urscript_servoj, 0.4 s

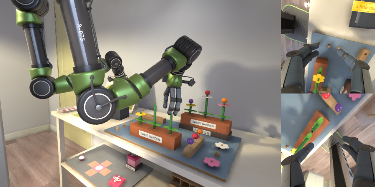R joints 20 3 122 -136 111 -51, 439 -271 956, -9 7 -99, -58 -81 -1, 74, tips 0 -46 145, 12 45 147, -12 45 147. L joints -30 0 120 150 92 36, 448 80 925, -2 7 -100, 96 27 0, 47, tips 0 33 145, 12 -31 147, -12 -32 147. Torso joints 644. Camera -75 -640 1114, 68 71 -16, 72 -69 3
servoj([0.3532, 0.0486, 2.1303, -2.3701, 1.9395, -0.8857]) # right
rq_move(105) # right
set_thumb([0.000, -0.046, 0.145]) # right
set_index([0.012, 0.045, 0.147]) # right
set_middle([-0.012, 0.045, 0.147]) # right
servoj([-0.5274, -0.0079, 2.0986, 2.6154, 1.5980, 0.6217]) # left
rq_move(160) # left
set_thumb([0.000, 0.033, 0.145]) # left
set_index([0.012, -0.031, 0.147]) # left
set_middle([-0.012, -0.032, 0.147]) # left
set_torso([0.644])

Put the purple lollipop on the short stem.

servoj([0.4903, 0.1776, 1.7883, -2.3917, 1.8568, -1.0306]) # right
set_thumb([0.000, -0.047, 0.145]) # right
servoj([-0.5282, -0.0088, 2.0999, 2.6146, 1.5986, 0.6217]) # left
rq_move(159) # left
